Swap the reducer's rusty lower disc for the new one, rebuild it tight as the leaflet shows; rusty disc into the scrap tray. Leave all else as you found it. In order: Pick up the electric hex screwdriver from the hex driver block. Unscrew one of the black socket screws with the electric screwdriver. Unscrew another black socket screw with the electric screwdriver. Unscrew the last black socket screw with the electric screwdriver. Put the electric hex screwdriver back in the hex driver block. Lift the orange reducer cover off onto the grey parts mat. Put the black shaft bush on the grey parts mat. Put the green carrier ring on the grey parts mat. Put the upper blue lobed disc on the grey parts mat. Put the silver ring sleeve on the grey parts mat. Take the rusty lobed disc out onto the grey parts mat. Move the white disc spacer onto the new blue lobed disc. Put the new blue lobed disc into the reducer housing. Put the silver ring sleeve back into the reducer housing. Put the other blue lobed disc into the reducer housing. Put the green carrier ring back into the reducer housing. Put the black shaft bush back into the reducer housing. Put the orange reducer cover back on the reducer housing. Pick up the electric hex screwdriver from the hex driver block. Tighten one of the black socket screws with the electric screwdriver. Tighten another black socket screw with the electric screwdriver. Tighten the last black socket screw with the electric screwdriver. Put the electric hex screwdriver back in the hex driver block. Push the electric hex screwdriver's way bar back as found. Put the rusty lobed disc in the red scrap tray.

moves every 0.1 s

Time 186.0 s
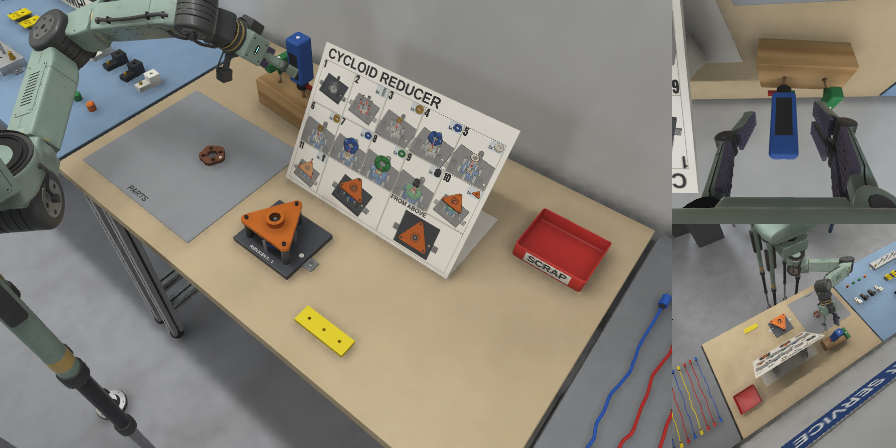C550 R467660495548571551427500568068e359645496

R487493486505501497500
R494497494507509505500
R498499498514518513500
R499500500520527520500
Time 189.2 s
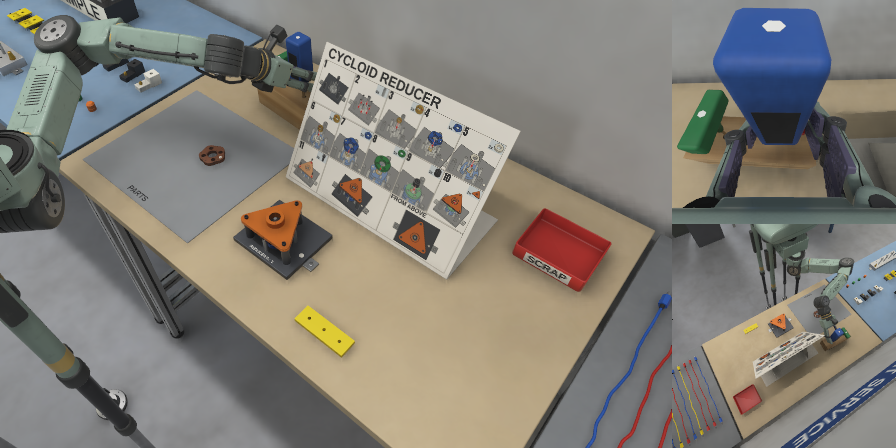C550 R480676507555560558573500432054e360649497

hold
hold
R500500500
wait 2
R500500500500500500528
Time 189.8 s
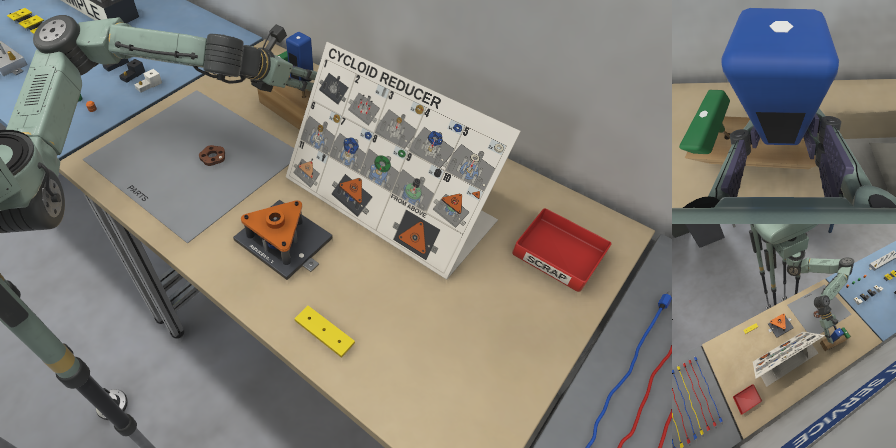C550 R479676507555560559573500432046e360649497

hold
hold
hold
hold
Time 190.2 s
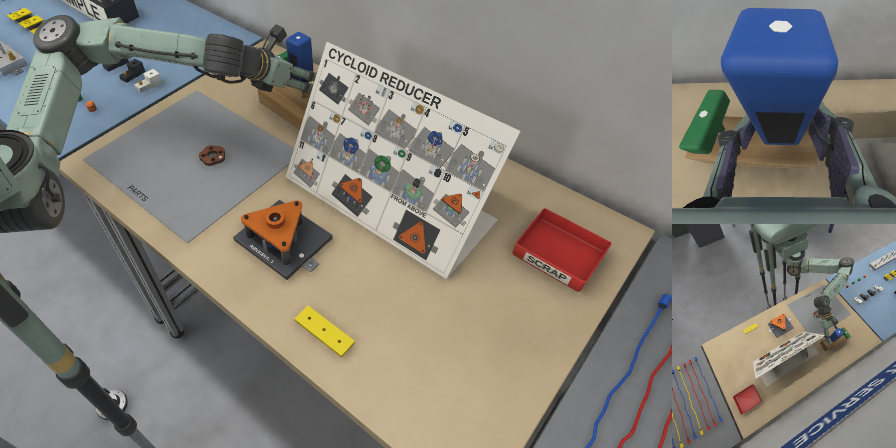C550 R479676507555560558573500432064e360649497

hold
hold
hold
R498497498
R494493494
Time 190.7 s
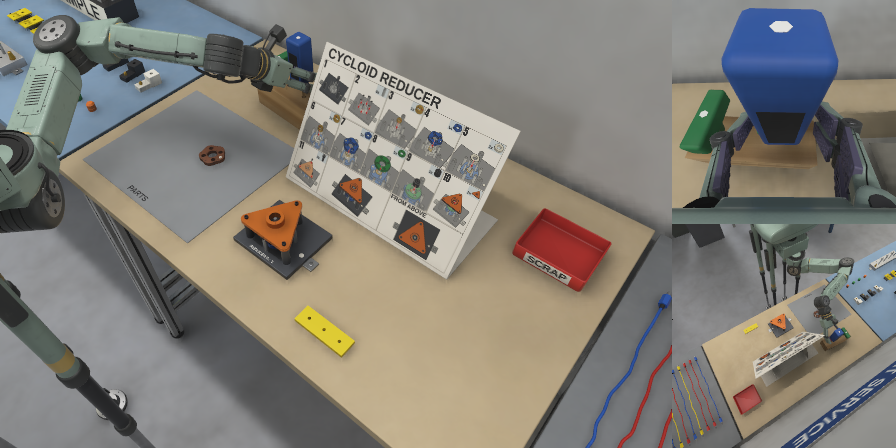C550 R479676507555560558573500432074e359648497

R487485487
R480476480
R476470476
R474469474
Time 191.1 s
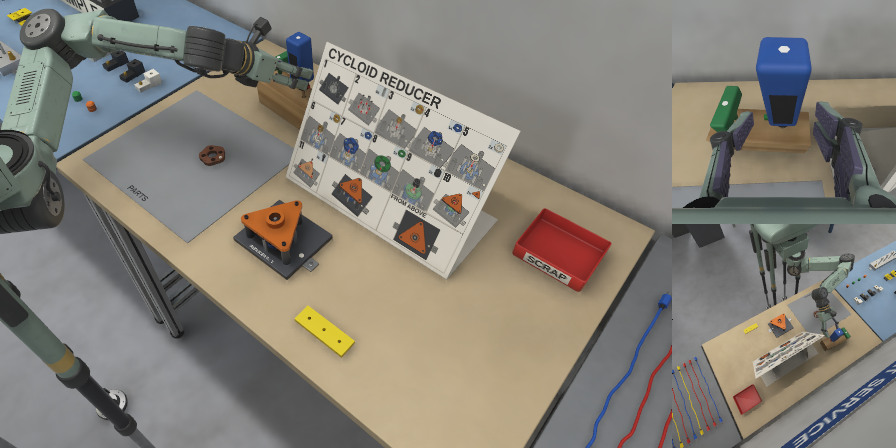C550 R472667500555560559573500432074e354644495

R478473477
R484480484
R491489491496496497500e495493497
R496496496488488491500
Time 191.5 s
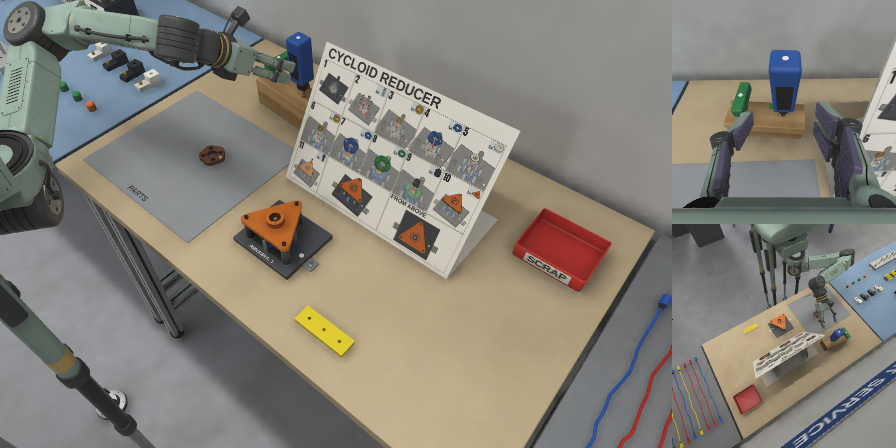C550 R465658493555560558573499432074e350639493

R499499499480480484500
R500501500474473478500
R500501500470468475500
R500500500469466475500e515515505
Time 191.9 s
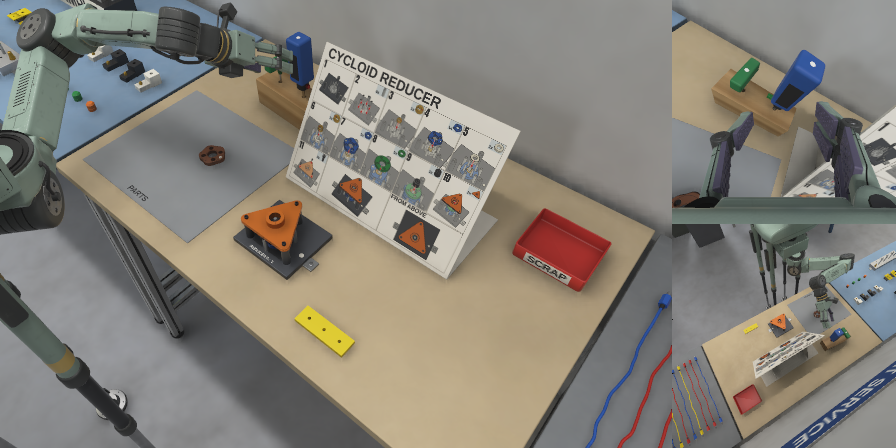C550 R464658492552565556585456471074e354645496

R500500500469465475500
R500501500469463475500
R500501499470463476500e515513503
R500501500470461476500e508500500
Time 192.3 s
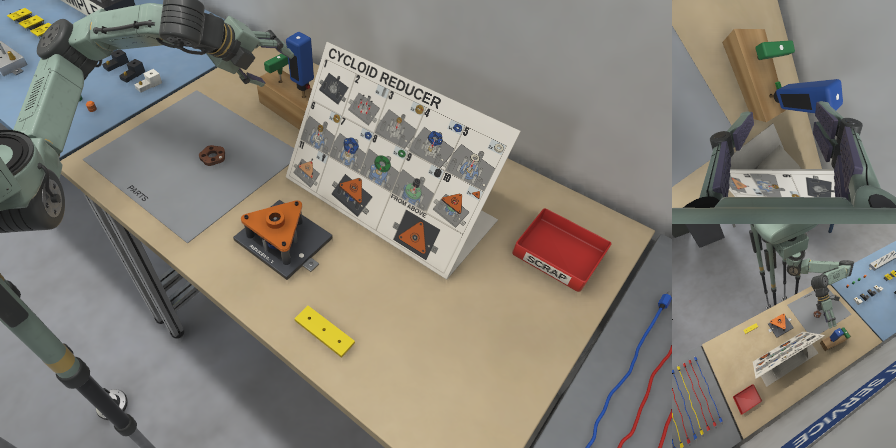C550 R464658492548571552562431538074e360651497

R500500500471461476500e504496499
R500500500472461477500e500491498
R500500499472460478500e502491498
R499500500472459479500e502492498
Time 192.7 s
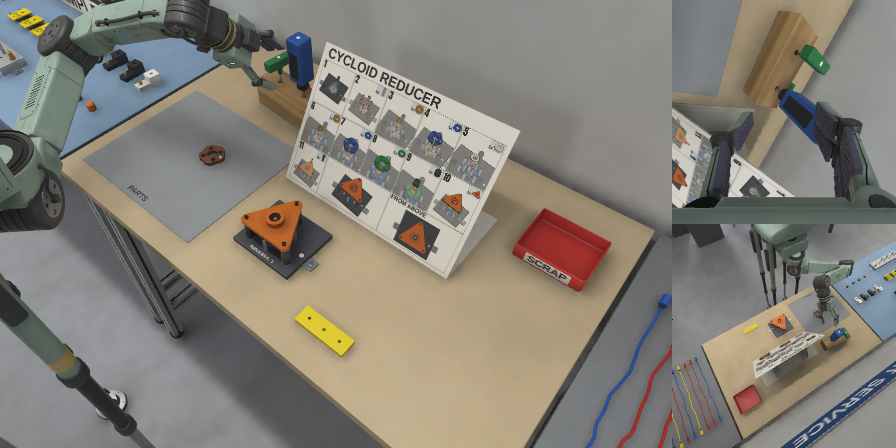C550 R464658492544576548503446584074e361648497

R500500500473459479500e501490497
R500500500474458480500
R500500499477462482500e507501500
R500501499481468486500e502495499
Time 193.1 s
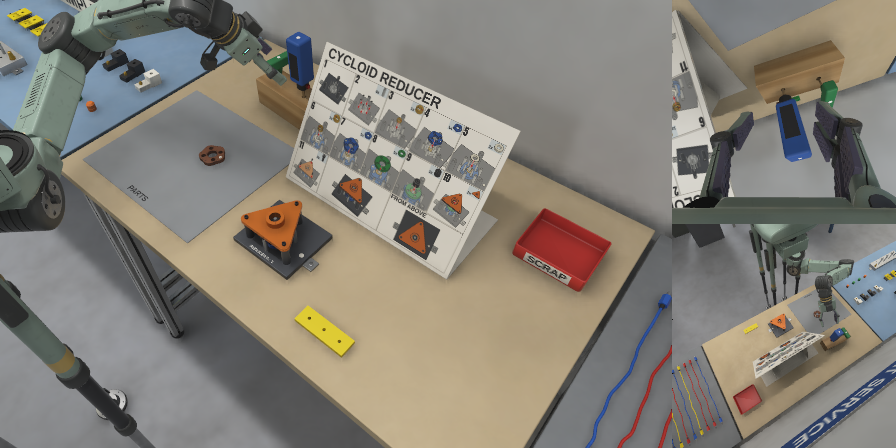C550 R464658492540581543443485581074e363647496

R502502503486477490500e496488497
R507504509493489496500
R514508515496497501493
R520511521496500504500
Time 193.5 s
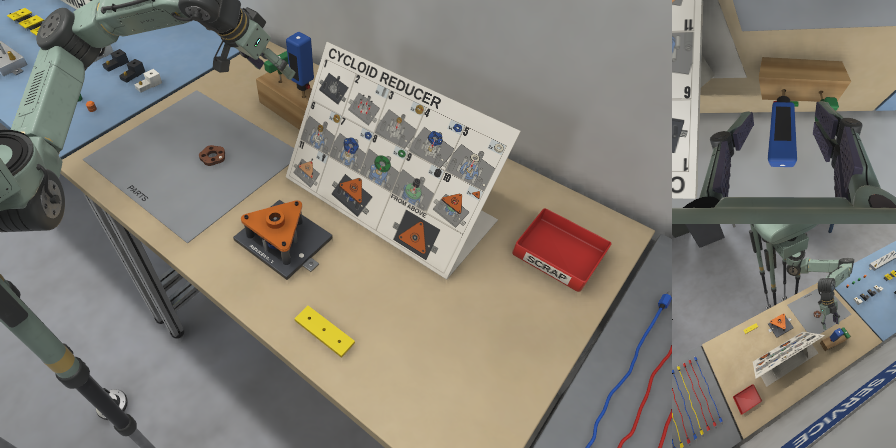C550 R467660495537584540427500568073e365644495

R523513524495501505491e523501498
R524513525494501506500
R521511523495500505500
R517509518
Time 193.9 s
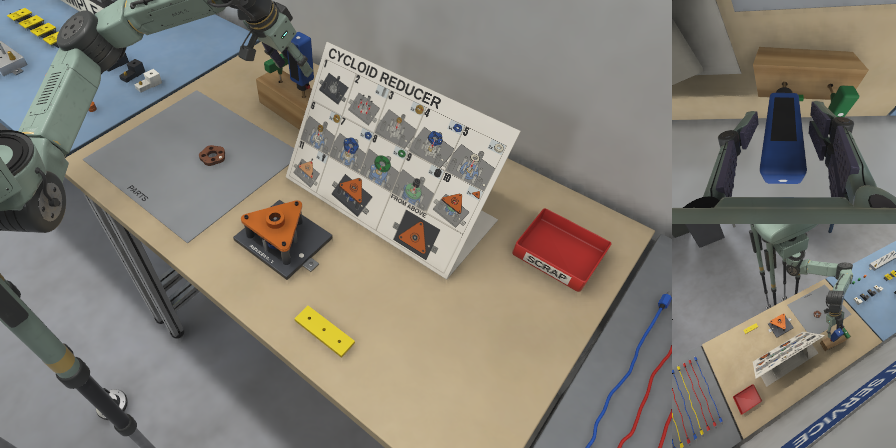C550 R476665505530590532427500568064e375645494

R511506512499500501460
R505502505500500500460
R501500501500500500460
R499500500501500500460
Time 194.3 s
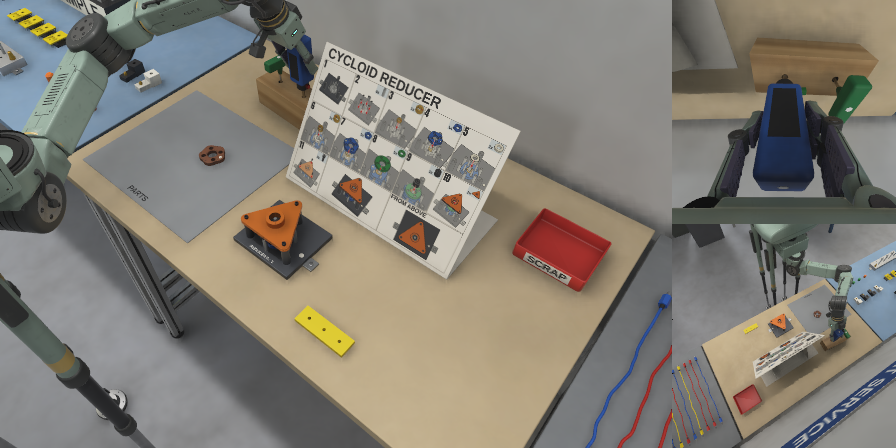C550 R479667508529590531427500568045e378646494

R499500501501500500460
R500500500500500500490
R500500500500500500490
R500500500500500500490
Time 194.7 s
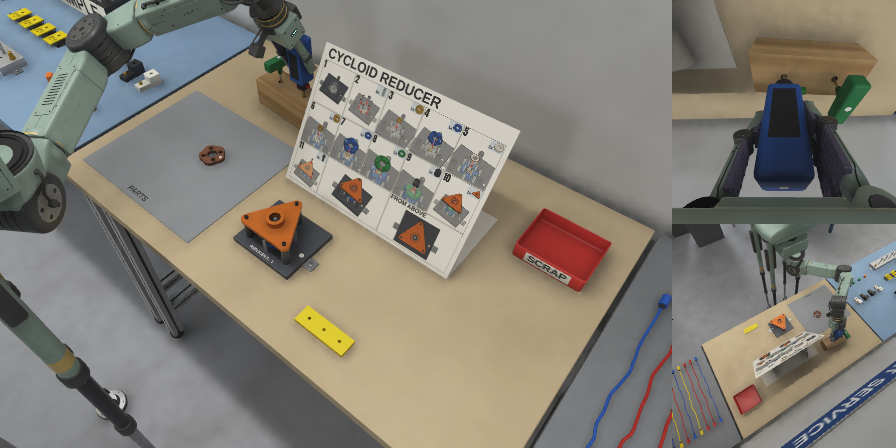C550 R479667508530590532427500568041e378646494

hold
hold
hold
hold
R500500500500506500500
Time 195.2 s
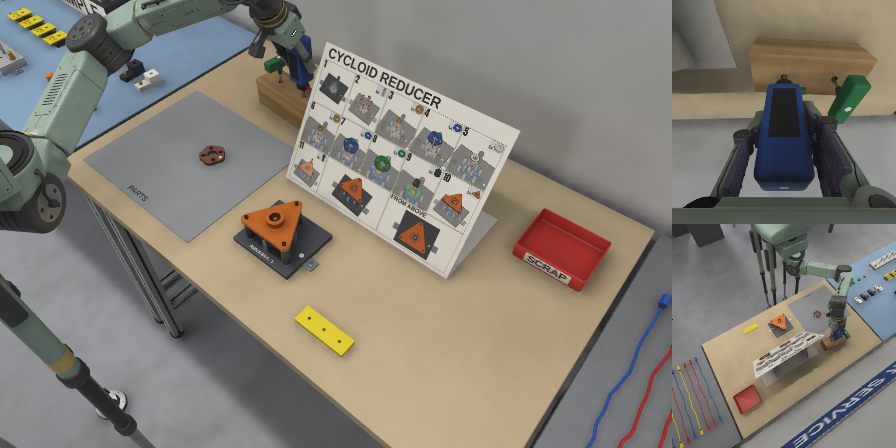C550 R479667508530590532427500569041e378646494

R501500500500513500500
R501500500500521500500e491508504
R501499500500527500500
R501499499500531500500
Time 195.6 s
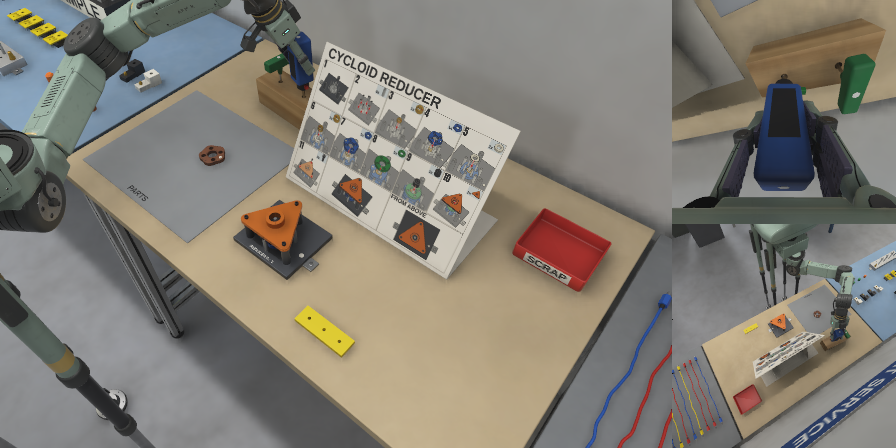C550 R479667508538590520453500588041e375650496

R501499499500532500500e496512503
R500499499500533500500
R500499499499534500500
R500499499499534500500
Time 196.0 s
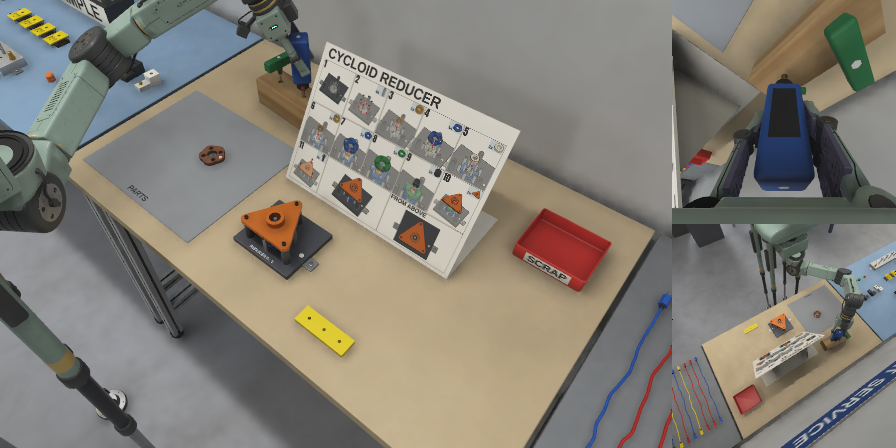C550 R480667508542591500499500600041e375655497

R501499498500534500500e512503499
R500499498500534500500
R500499499500533500500
R500499499500532500500
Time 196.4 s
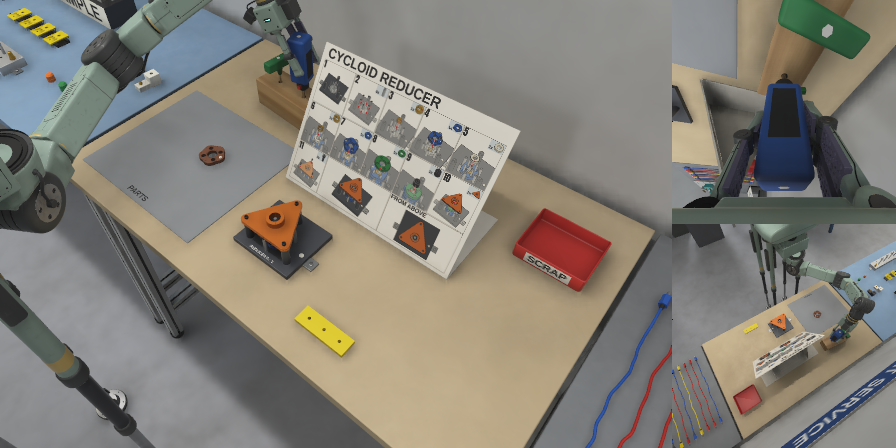C550 R480667508537591481546500589041e381656495

R500499499500529500500
R499498499500524500500
R499498500500517500500
R500499500501509500500
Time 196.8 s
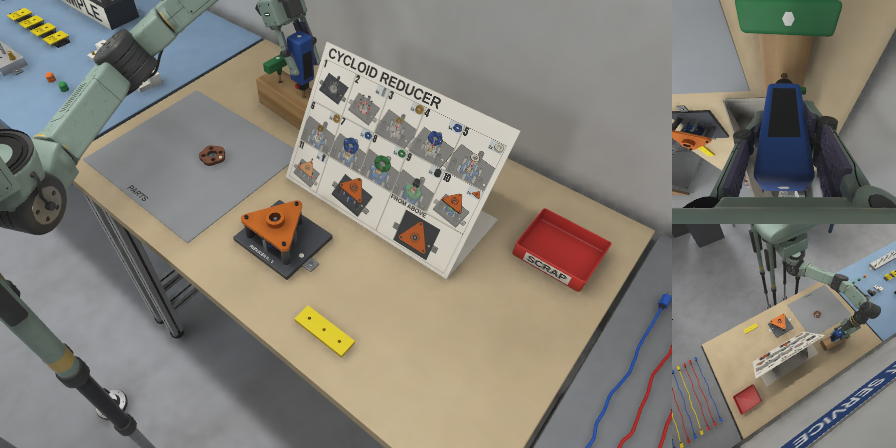C550 R480667508529591470571500571041e389655493

R500501500
hold
R499500500500500500532
hold
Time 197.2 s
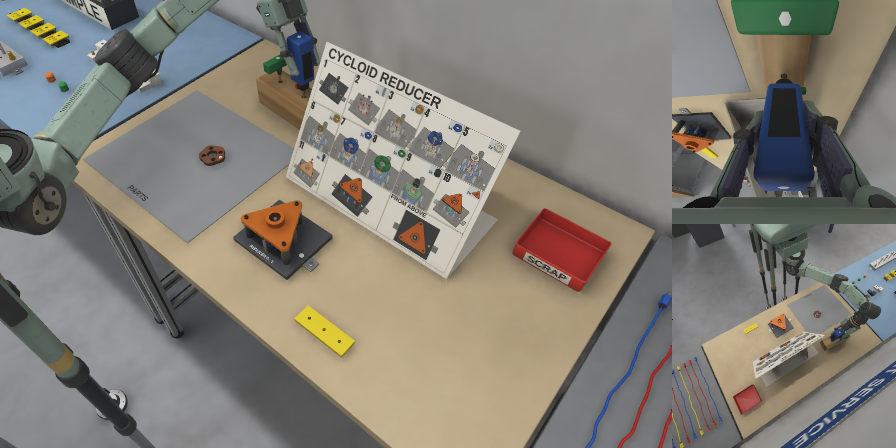C550 R479667507529591470572500570043e390655493

hold
hold
hold
hold
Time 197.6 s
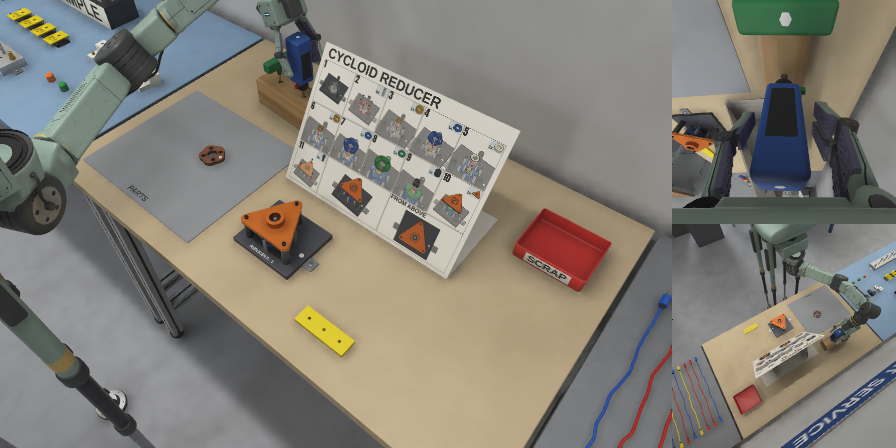C550 R479667507529591470572500570070e390655493

hold
hold
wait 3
R494497507e494493500
R485492514e487488501
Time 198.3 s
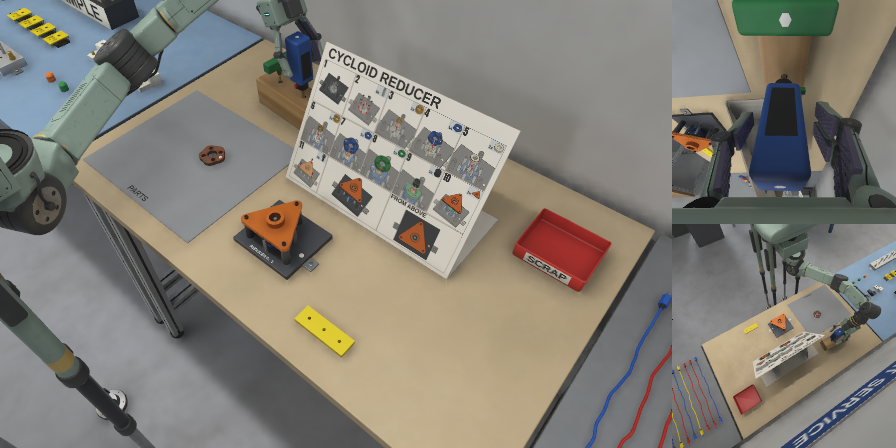C550 R479667507529591470572500570074e389654493

R471486522e478483503
R460483523500499499500e468481506
R453487512500494500500e452490509
R453493496499488500500e440502510
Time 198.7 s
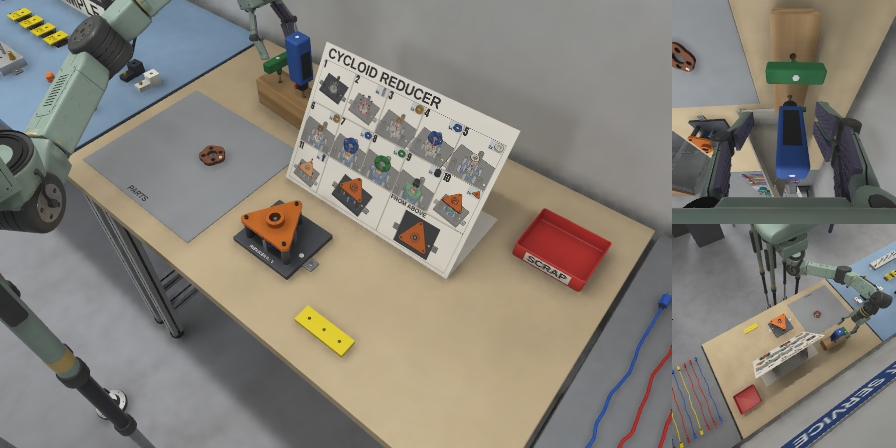C550 R464661516530591472569499572073e375648495

R459499484499476500500e433510508
R465504478499465499500e431509503
R472507474499459499500e434503496
R476509475499458499500
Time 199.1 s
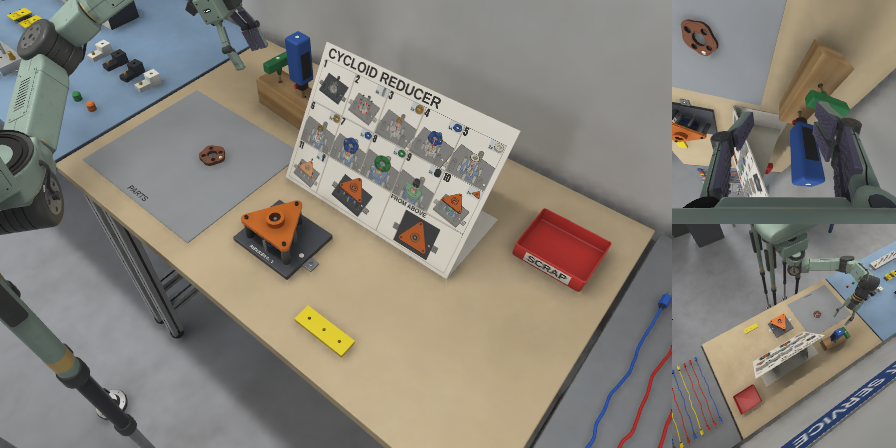C550 R449662508541591487532499595073e347650496

R479511476499458499500
R480514475499457498500e459488486
R482516476499459498500e468480484
R482518476499458499497e477473483
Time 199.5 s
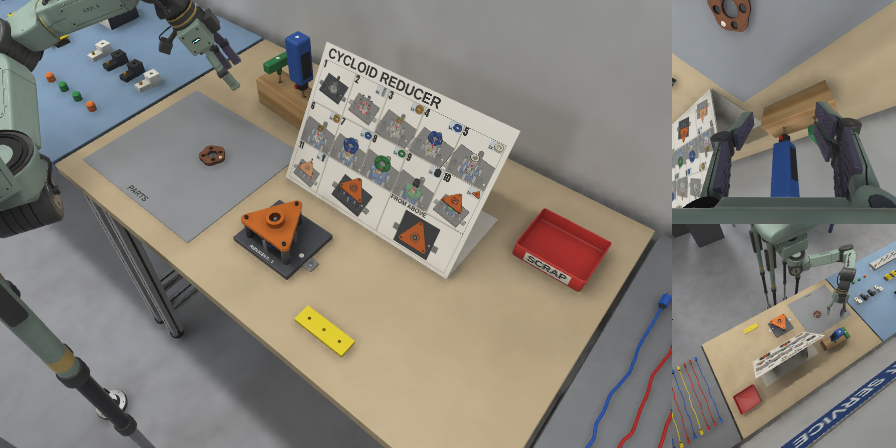C550 R440668498543589513472499596073e330645491

R484519476499458499500
R485521476500458499500e503481494
R485523477500458500500e518495505
R487523478500458499500e527494507
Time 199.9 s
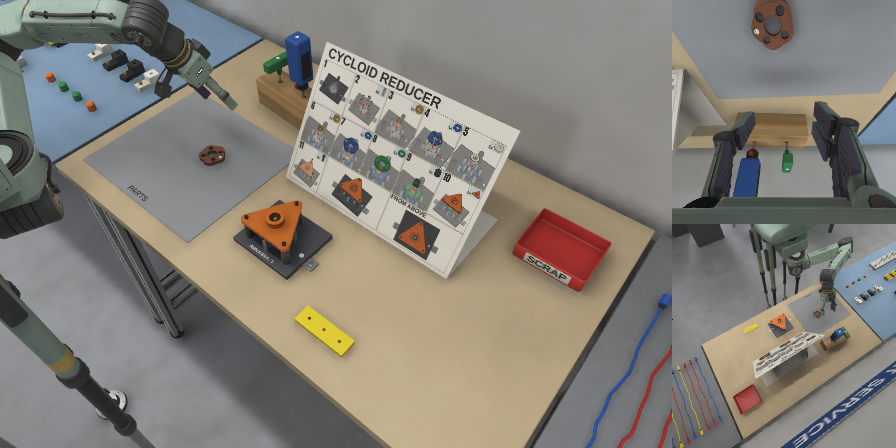C550 R434676488529589535423500564070e329637488

R487526477501457499500e534487505
R487527477501459500500e538491507
R488534478500466500500
R490538483500475500500
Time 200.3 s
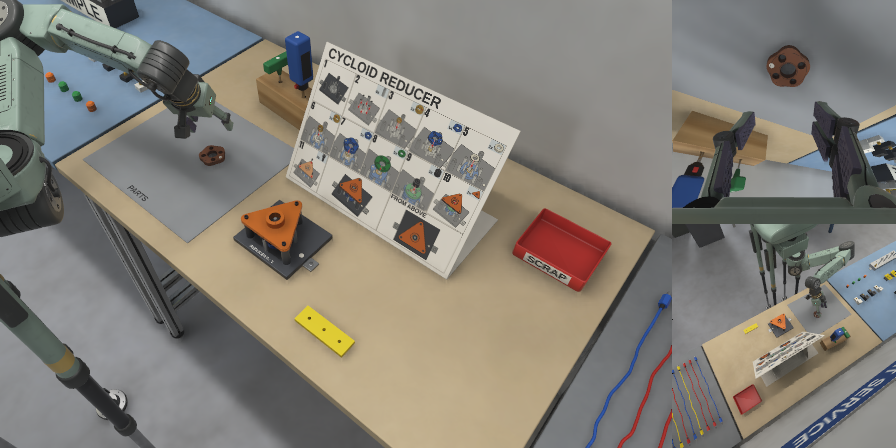C550 R428688479506588547401500512070e343634490

R494530490500486500500
R498518495
R500508499
R500503500
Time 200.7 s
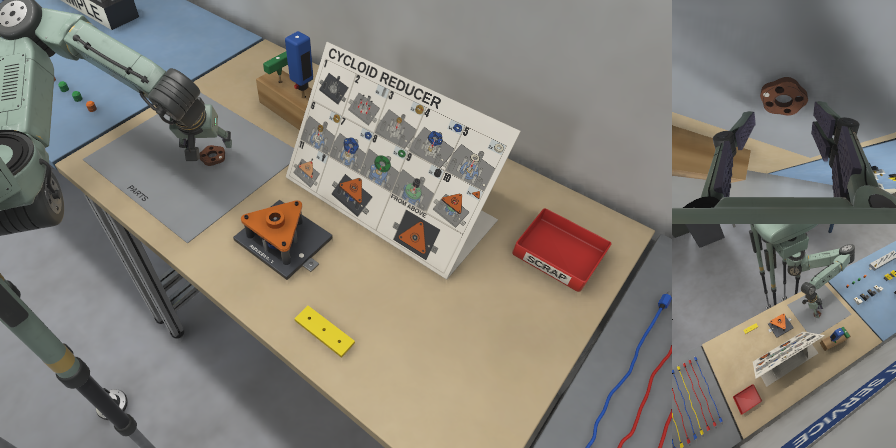C550 R427697476500588547400500500071e348635492

hold
hold
R499501499
R499503499
R499507499
